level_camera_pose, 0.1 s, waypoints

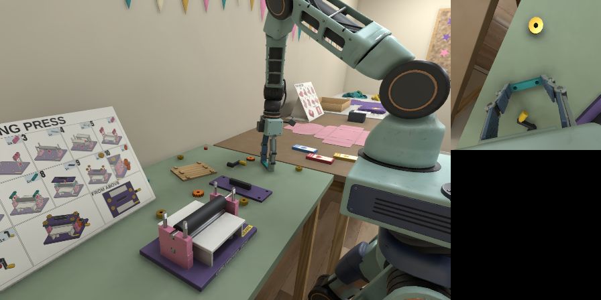R 177 380 965, -1 100 0, 19 0 -98, 75. Base. Camera 1203, 1 33 95, 100 -3 0
R544595491499600500519500402075 B500500500

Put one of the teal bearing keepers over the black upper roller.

R544595491499600500519500402065 B500499499
